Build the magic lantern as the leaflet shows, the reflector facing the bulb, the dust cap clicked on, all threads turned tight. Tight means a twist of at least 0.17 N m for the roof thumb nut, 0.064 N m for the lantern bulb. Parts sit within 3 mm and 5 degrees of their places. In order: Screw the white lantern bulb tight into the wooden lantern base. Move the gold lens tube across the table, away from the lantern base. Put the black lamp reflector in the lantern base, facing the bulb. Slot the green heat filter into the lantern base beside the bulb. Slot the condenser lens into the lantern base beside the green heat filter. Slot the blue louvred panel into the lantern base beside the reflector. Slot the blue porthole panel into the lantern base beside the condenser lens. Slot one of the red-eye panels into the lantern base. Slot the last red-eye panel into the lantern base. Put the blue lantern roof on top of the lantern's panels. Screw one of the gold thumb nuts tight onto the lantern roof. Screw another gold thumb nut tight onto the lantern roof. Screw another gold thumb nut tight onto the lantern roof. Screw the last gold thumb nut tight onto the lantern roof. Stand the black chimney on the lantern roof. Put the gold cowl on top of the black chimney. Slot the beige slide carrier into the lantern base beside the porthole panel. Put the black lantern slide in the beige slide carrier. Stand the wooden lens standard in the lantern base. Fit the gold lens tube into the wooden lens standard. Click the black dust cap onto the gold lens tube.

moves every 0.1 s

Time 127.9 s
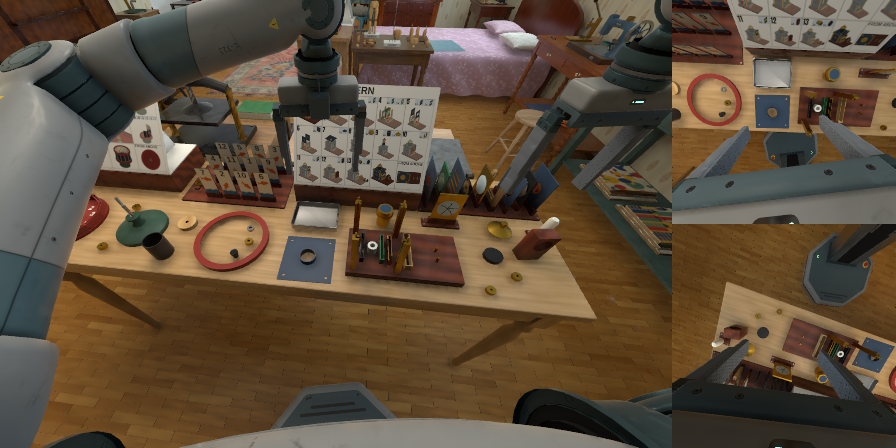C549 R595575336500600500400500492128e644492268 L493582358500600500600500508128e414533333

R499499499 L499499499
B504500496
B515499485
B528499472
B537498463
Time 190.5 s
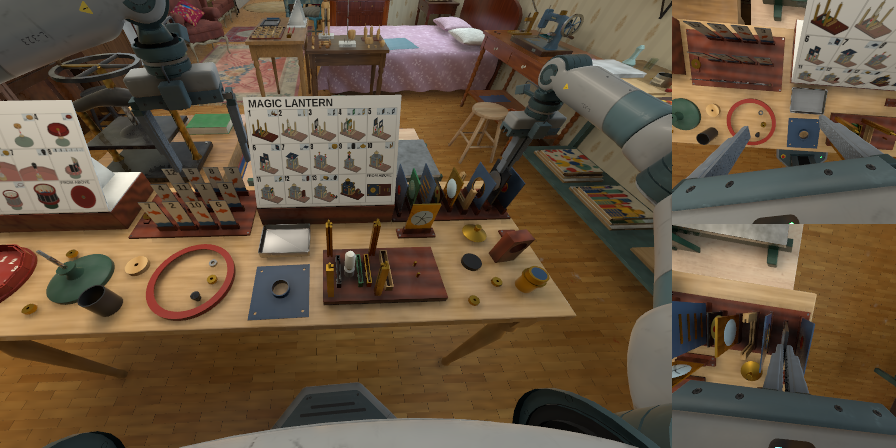C549 R629615405501600501600499504005e632555319 L435578358500600500597500526128e369529307

R496420497500498500500
R492418494500495500500
R480422488500487500500
R466430481500477499500e499466496
R451446472500466499500e505471491
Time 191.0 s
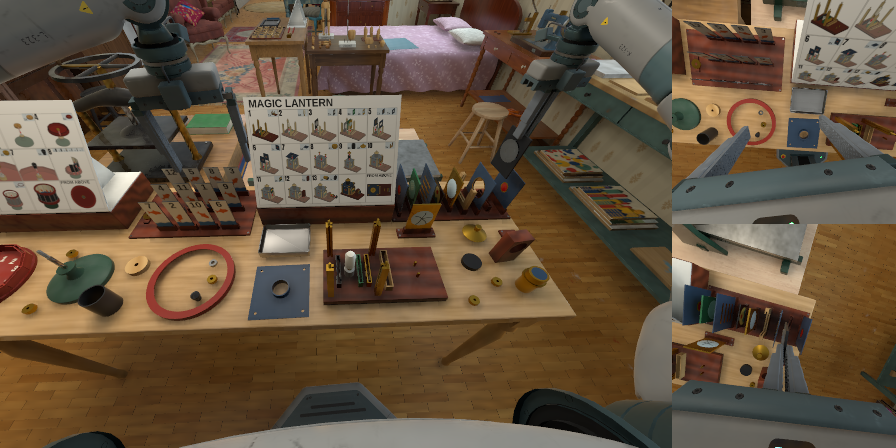C549 R622585401501600501598499519005e631542319 L435578358500600500597500526128e369529307

R440462465500458499500e509474487
R432479459499453500500e510481486
R428490457499450501500e507489491
R426496456498448501500e503497496
R426499456498448501500e498500502
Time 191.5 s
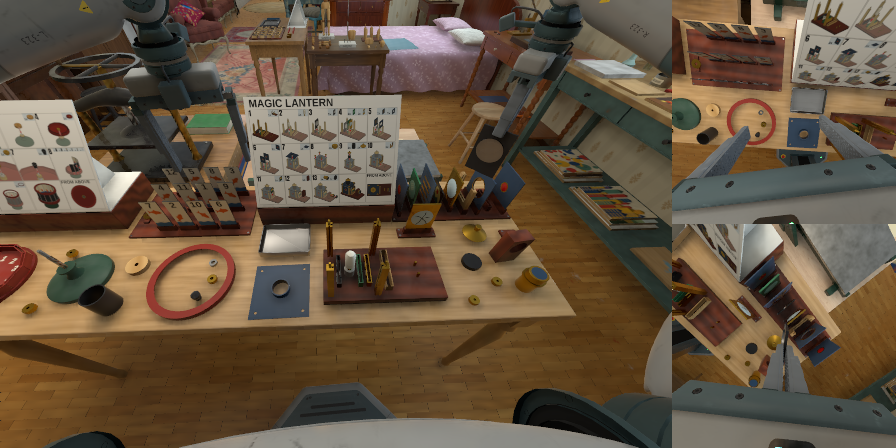C549 R596578387501600502567497575005e635534314 L435578359500600500597500526128e369529308

R425498456499448501500e493495506
R425499456499448501500e489489508
R425498456499447500500e486489511
R425499456499447500500e480489516
R425499456499447500500
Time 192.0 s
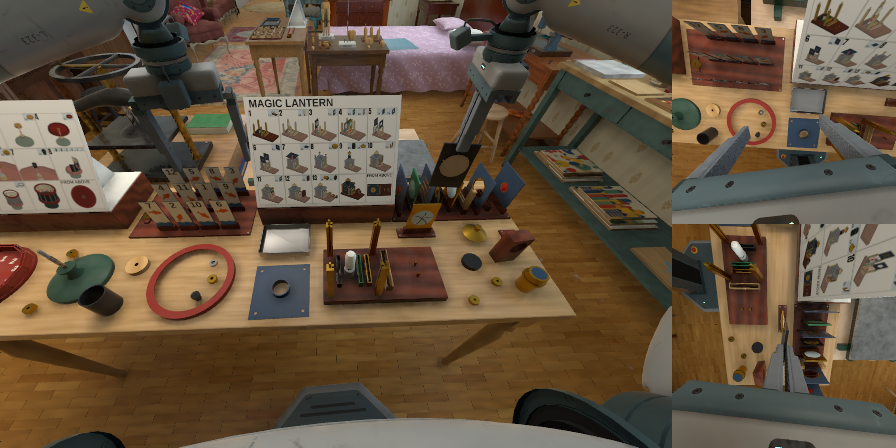C549 R570577372501600502509498600005e632531316 L435578359500600500597500526128e369529308

R425499456498448500500
R425499456498448500500
R425499457498448500500
R425499456499447501500
R426499456499447501500e451494530
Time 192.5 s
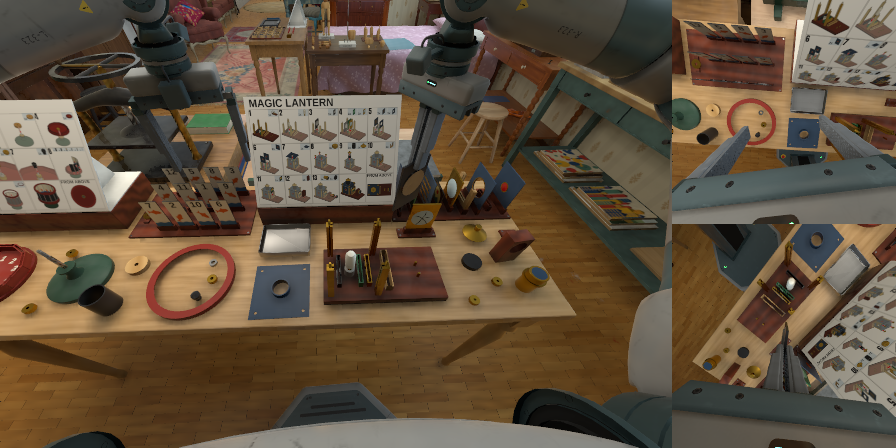C549 R539577354500600501436499577005e619529326 L435578359500600500597500526128e370529308

R426500456499448501500
R426502457499448500500
R428510458499449500500
R432521460499452500500
R444540466499460500500
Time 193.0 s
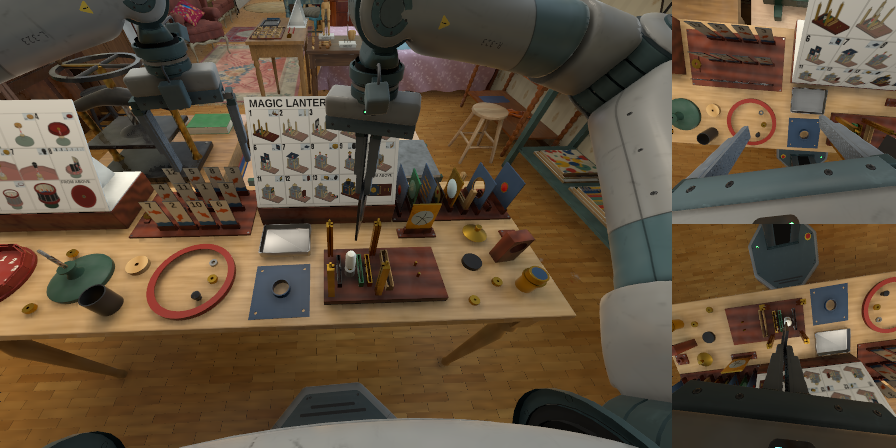C549 R511581338501600500402500519005e596528338 L436578359500600500597500526128e370529308

R458556474500470500500e459536520
R474568483500481501500e476544514
R487571490500490501500e489547509
R495564495e496543505
R499552497
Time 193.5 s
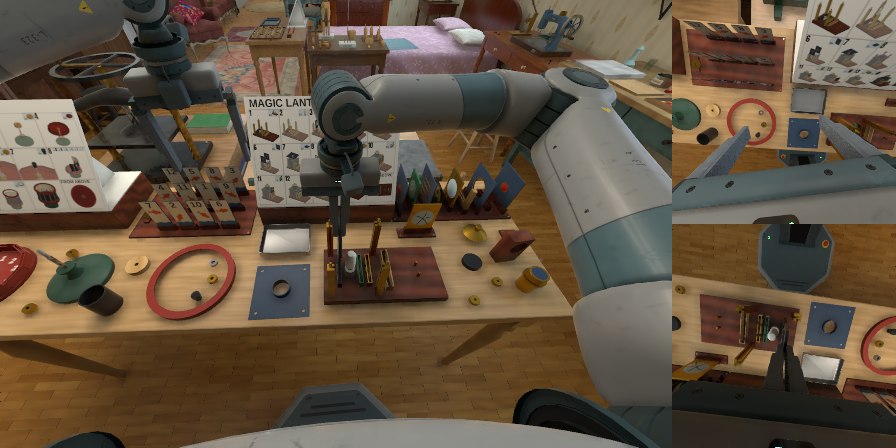C549 R502604333500600500400500497005e585543344 L436578359500600500597500526128e370529308

R501533498
R501517498
hold
hold
hold
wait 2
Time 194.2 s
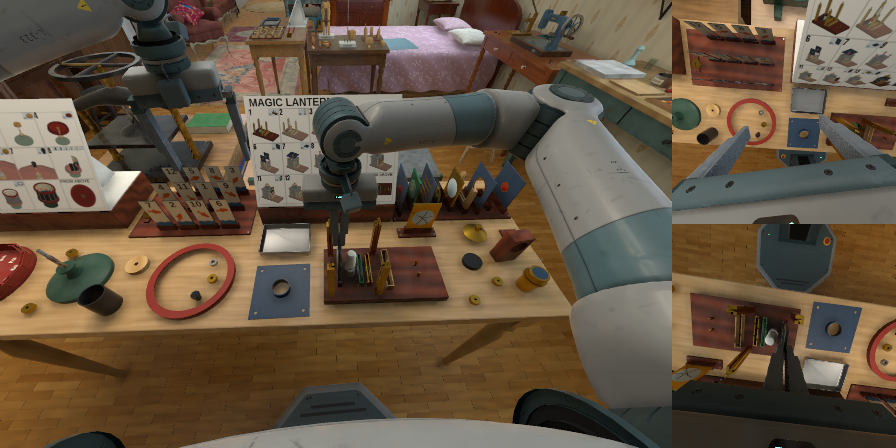C549 R502613333500600500400500497005e586549344 L436578359500600500597500526128e370529308

hold
R501499499
R502499500
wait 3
R501499499
hold
hold
R501503499
R502507499
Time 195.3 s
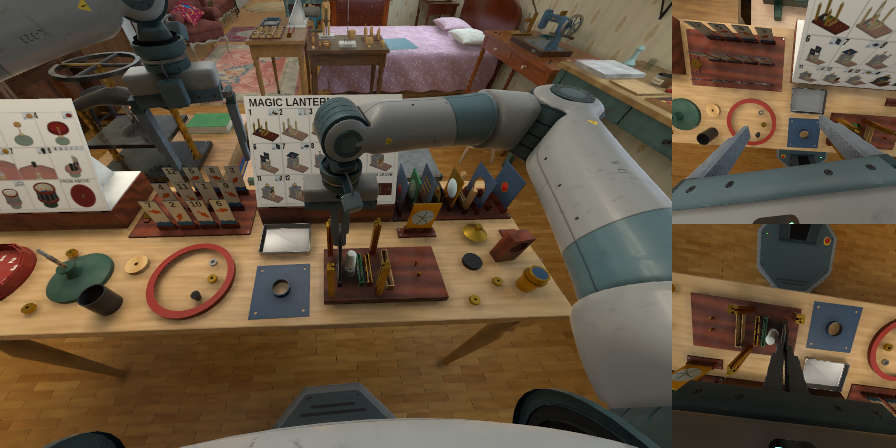C549 R502613333500600500400500497005e586549344 L436578359500600500597500526128e370529308

R502512499
R502515499
R501518498
R501519499
R501514499
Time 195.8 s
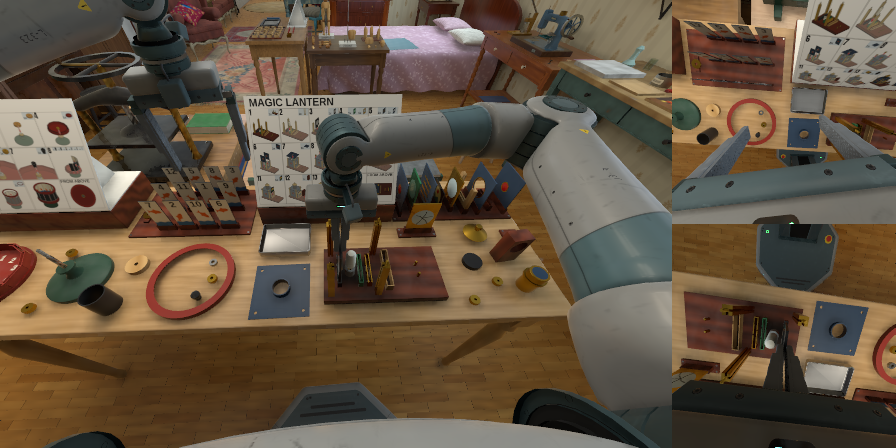C549 R503619333500600500400500497005e587553344 L436578359500600500597500526128e370529308

hold
hold
hold
hold
R501497499
R501491499
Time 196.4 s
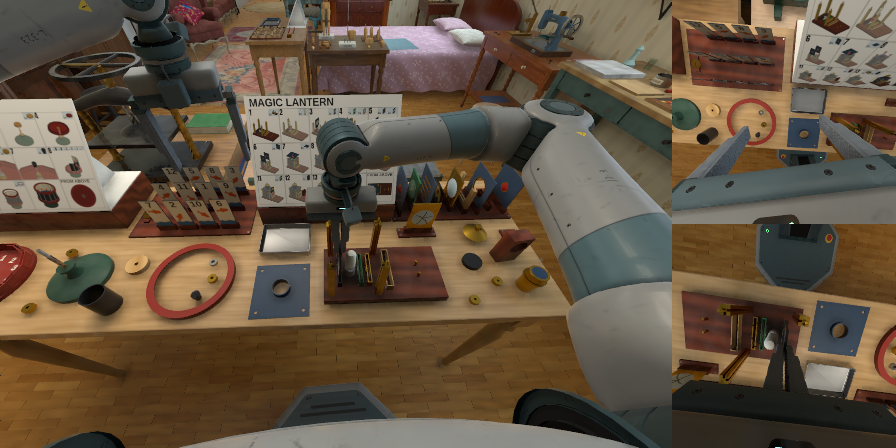C549 R503620333500600500400500497005e587554344 L435578359500600500597500526128e370529308

R501484499
R501479499
R501480498
R501486497
R501497497
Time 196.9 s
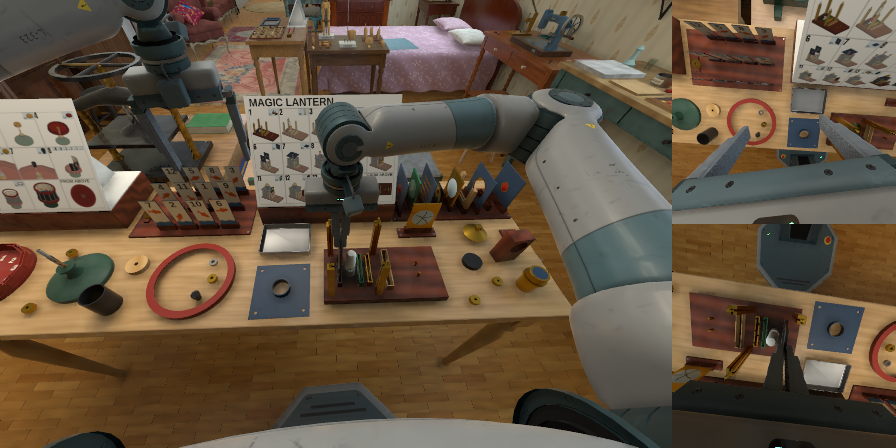C549 R503614333500600500400500497005e587550344 L436578359500600500597500526128e370529308

R501506498
hold
R500505499
hold
hold
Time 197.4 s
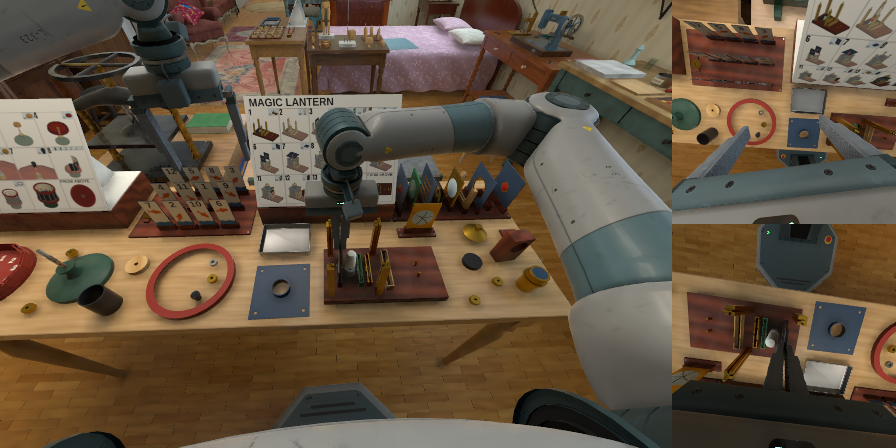C549 R503616333500600500400500497005e586552344 L436578359500600500597500526128e370529308

hold
R501499498499500500500
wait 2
R501505498
R501512498
R501515498
R501513499
